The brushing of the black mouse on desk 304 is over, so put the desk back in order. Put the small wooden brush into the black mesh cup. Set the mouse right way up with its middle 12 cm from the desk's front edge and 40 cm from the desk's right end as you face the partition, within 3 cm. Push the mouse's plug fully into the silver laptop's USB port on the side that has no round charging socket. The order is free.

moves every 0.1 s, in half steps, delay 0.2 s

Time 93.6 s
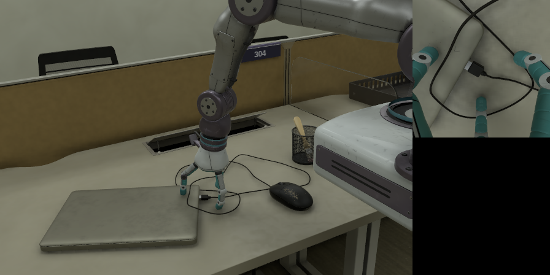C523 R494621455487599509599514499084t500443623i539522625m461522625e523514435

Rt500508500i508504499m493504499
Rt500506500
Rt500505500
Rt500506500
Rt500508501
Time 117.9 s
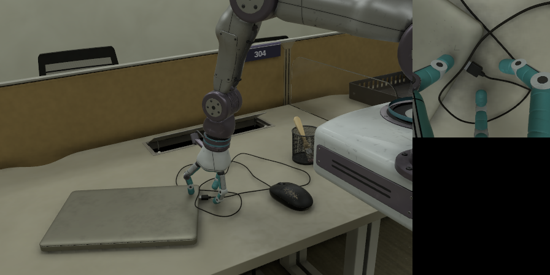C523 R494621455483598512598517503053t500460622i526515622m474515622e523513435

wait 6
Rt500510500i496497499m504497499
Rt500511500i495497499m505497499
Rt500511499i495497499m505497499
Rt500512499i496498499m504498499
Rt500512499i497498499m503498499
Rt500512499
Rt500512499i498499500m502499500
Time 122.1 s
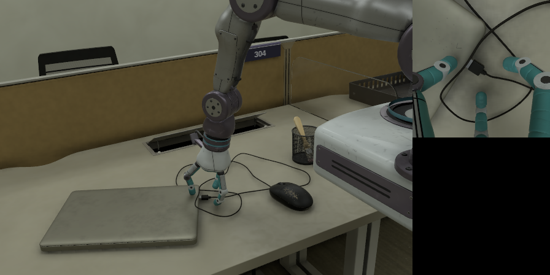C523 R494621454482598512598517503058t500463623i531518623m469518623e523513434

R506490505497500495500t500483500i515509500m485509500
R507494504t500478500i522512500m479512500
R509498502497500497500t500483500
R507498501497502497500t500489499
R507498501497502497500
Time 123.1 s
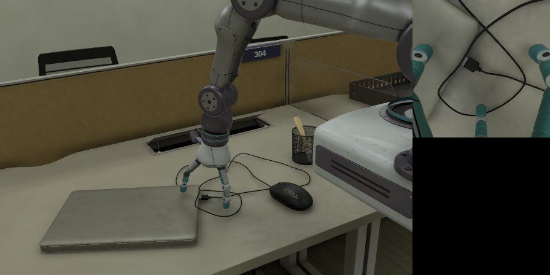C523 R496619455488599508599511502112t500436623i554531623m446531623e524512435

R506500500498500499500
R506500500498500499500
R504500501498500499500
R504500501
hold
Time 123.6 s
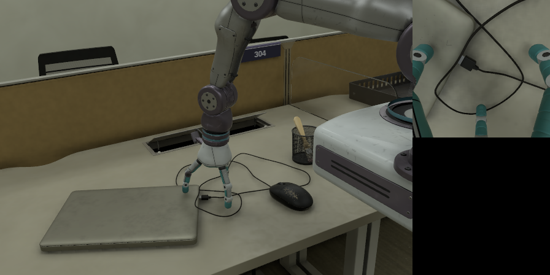C523 R497620455490599507600509501112t500437623i554531623m445531623e524512436

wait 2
R503502500498500499500
R503506500
R502508501498500499500
R502508501498500499500
R503508500
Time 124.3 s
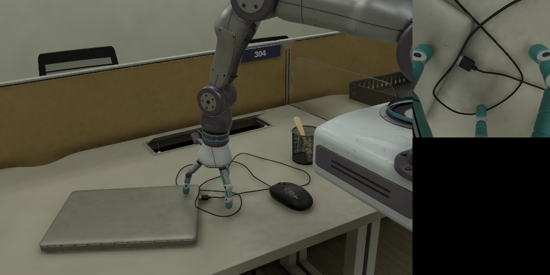C523 R497620455492599506600508501112t500437623i554531623m445531623e524513436

R503512500497500497500
hold
Rt500507501i495497500m505497500
Rt500514501i489494500m511494500
hold
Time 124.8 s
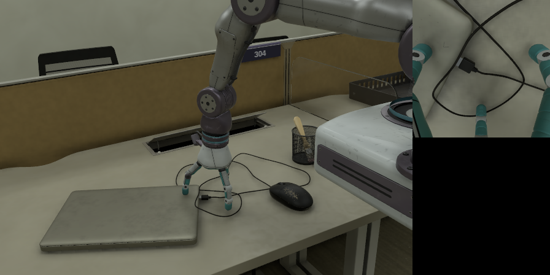C523 R497621455491599506600509501113t500436622i554531623m446531623e524514436

Ri490494500m510494500
Rt500512501i489494500m510494500
R511510502498498496500t500512501i489494500m510494500
Rt500514501i489494500m510494500
Rt500516502i490494500m510494500
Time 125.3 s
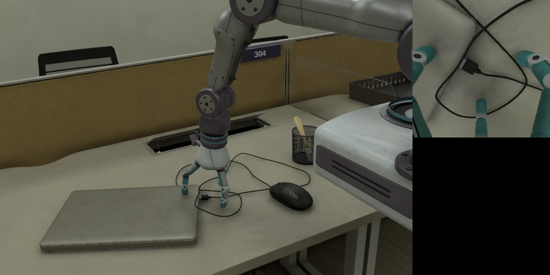C523 R496621455491599506600509501090t500440622i541524623m459524623e524514436

Rt500518502i490494500m510494500
R510508501497500497500t500519502i490494500m510494500
Rt500520501i490494500m511494500
R511510502t500520501i490494500m511494500
Rt500518501i490494500m511494500
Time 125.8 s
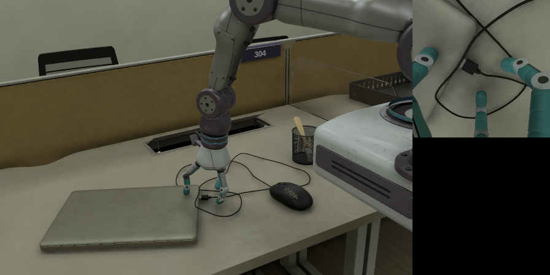C523 R496621455490599507600510501065t500444622i526515623m473516623e524514436

Rt500518501i495497500m505497500
Ri496498500m505497500
Ri498499500
hold
R513514503498498496500t500507500i496498498m504498498
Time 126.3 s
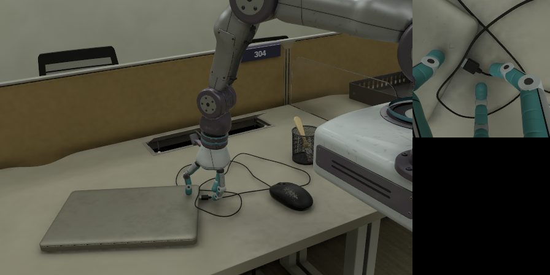C523 R495621455489599508599511501043t500449623i515509623m485509623e524514435

Rt500509501i495497498m504497498
Rt500509500
R513512503497500495500
hold
hold
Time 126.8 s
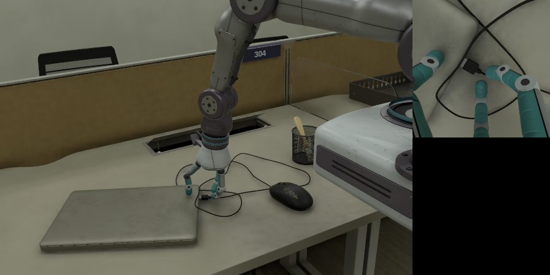C523 R496621455488599508599511501037t500449622i511506622m489506622e524514435

Rt500510501
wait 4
R510512503498498496500
hold
hold
R512512505498500496500
hold
hold
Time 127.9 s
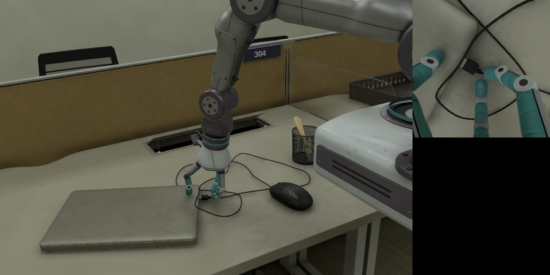C523 R496621455488599509599512501035t500449622i509505621m490506622e524514435

R512512505
R512512505498498496500
hold
hold
R512512505498500496500
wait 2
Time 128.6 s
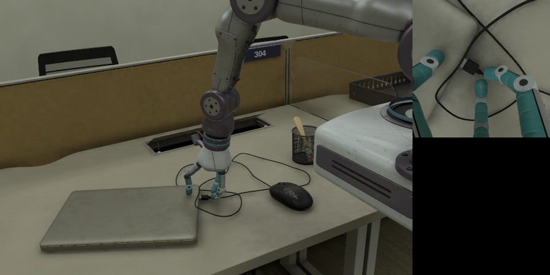C523 R496621455487599509599513501035t500449622i509505621m490506622e524514435

R512512505
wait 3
R512512505498498496500
hold
R512514505500498500500
R512514505502498501500
R512514505503498503500
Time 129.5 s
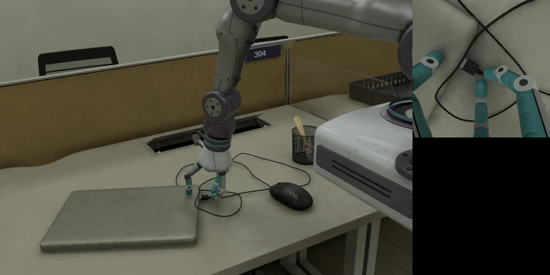C523 R496622455485598510599515501035t500449622i509505621m490506622e524513435

R512514505505498504500
R512516505505498504500
R510516506505496504500
R510514506505496504500
R509514505505498504500
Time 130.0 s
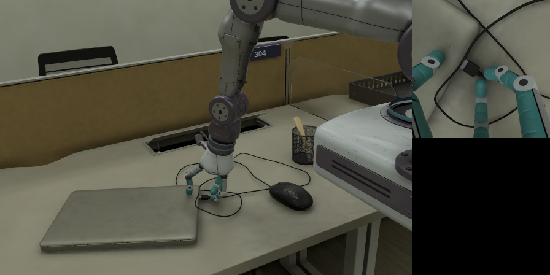C523 R495623455478596515598522502035t500450622i509505621m490506622e524514435

R509514505503498503500
R509514505503498503500
hold
R508512507501498498500
hold
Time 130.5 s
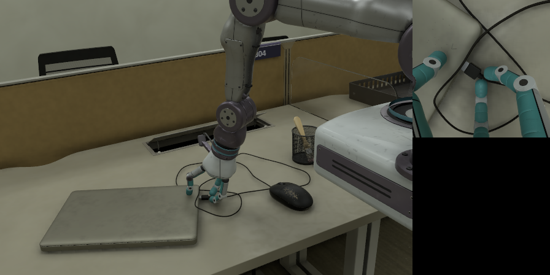C523 R495623455471593520596529504034t500451622i509505621m490506622e523515435

R508510507500498497500t500507501
Rt500507501
hold
hold
hold
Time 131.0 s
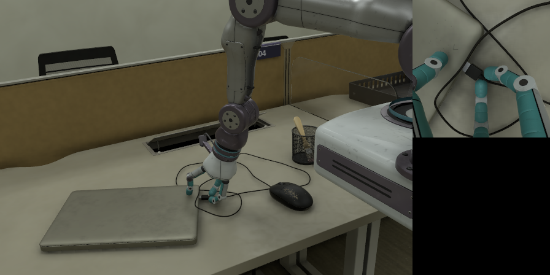C523 R494623455469593521595531504032t500453623i509505621m490506622e523515435

hold
R509512508500496494500t500508500i498499499m502499499
Rt500512499i494496496m507496496
R509510508500494494500t500515500i491495495m510494495
R508510507501494496500t500515500m509495495
hold
R506512508500496497500t500514499i493496496
R505512507500498497500
